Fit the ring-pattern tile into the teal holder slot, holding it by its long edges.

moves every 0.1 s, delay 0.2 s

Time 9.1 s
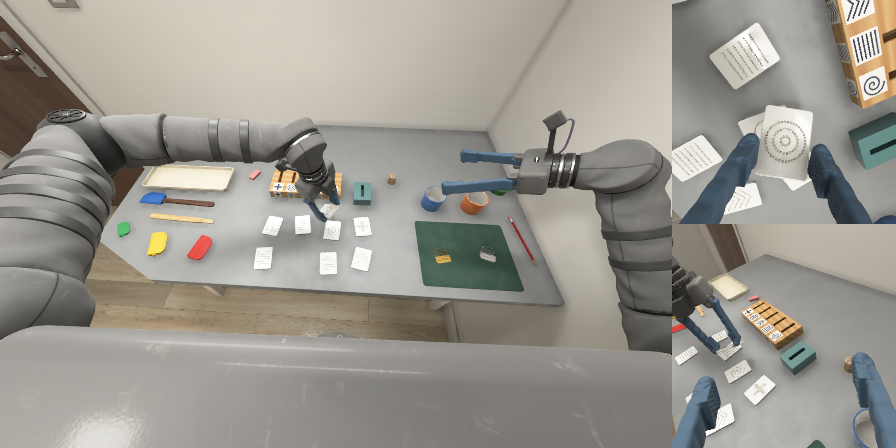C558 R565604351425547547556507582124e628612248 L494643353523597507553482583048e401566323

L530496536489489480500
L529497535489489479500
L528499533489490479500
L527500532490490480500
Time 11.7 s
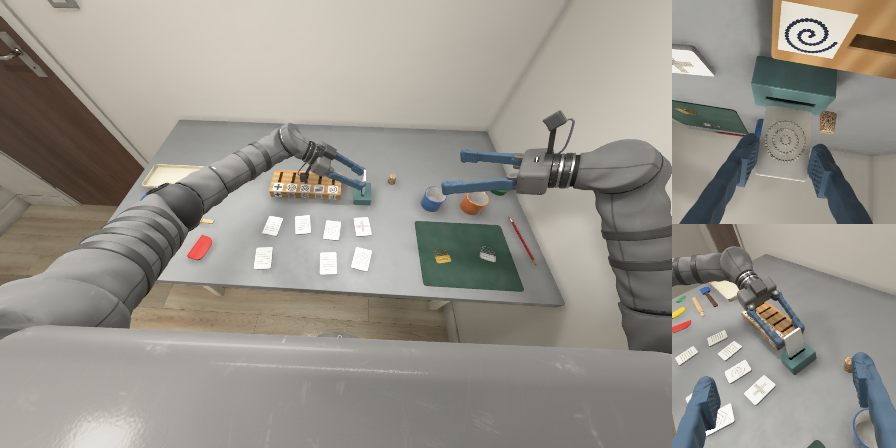C558 R565604351425547547556507582124e628612248 L518647383585553495506500600048e418598317

L500513500
L500513500
L500513500
L500511500
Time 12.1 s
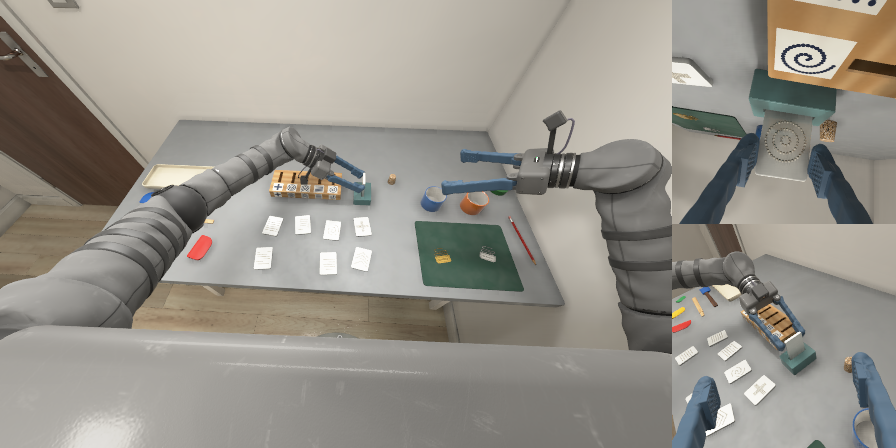C558 R565604351425547547556507582124e628612248 L518651383585553495506500600048e419599317

L500508500
L500505500
hold
hold
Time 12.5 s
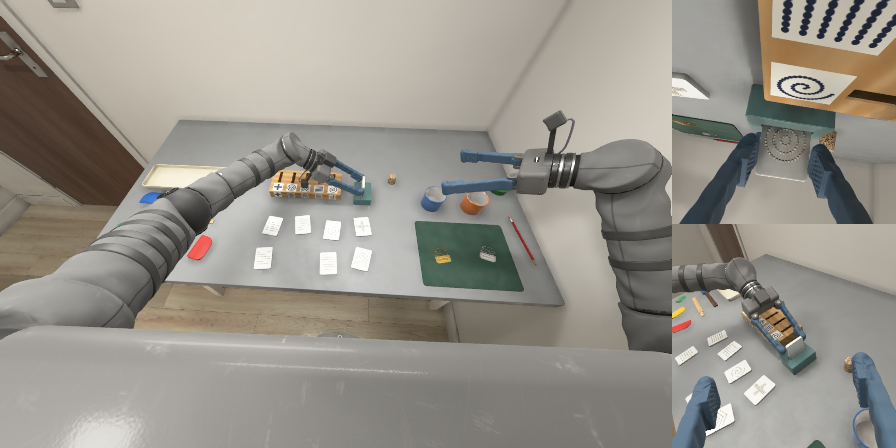C558 R565604351425547547556507582124e628612248 L518654383585553495506500600048e421601317

hold
L500501500500500500524
hold
hold
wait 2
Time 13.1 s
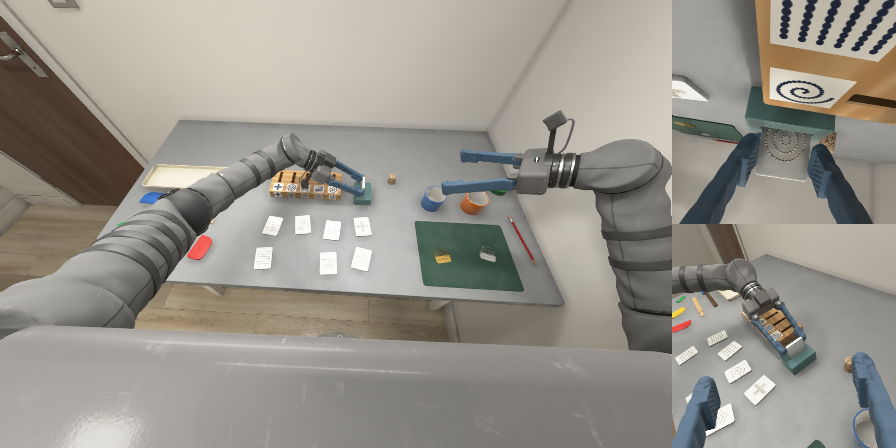C558 R565604351425547547556507582124e628612248 L518654383585552495506500600057e421601317

hold
L498498501
L495494501
L488486501500500500540
